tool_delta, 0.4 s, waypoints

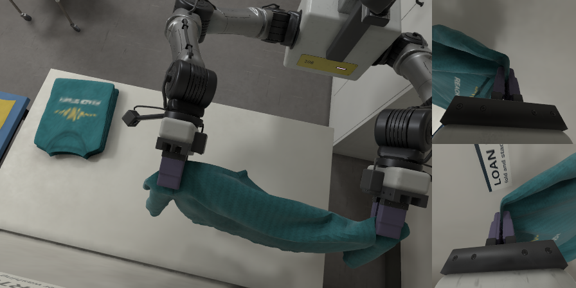R -65 471 99, -20 30 -93, 6 95 30, 3. L 306 472 19, -20 31 -93, -7 -95 -31, 4. Base. Camera 1138, 3 94 34, 100 -3 0

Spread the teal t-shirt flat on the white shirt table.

R500500500500500500497 L500500500499500500496
